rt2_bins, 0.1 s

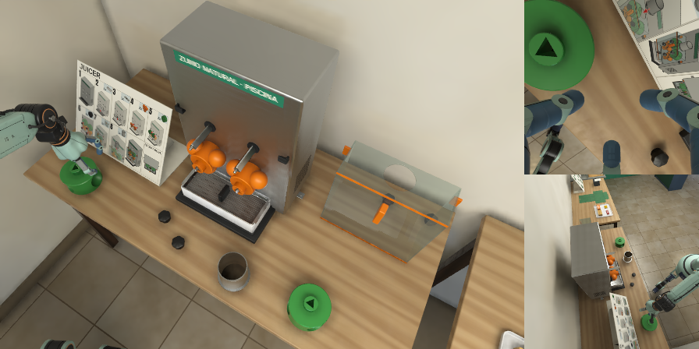R 618 -48 163, 17 -10 -98, 2 -99 10, 59, tips 0 -37 147, 32 19 147, -33 19 147. Base. Camera 40 -637 1095, 53 4 -84, 10 -99 2

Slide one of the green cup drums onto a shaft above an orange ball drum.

0 132 145 126 132 137 131 149 128 128 128 128 128 128 128 128 128 128 128 128
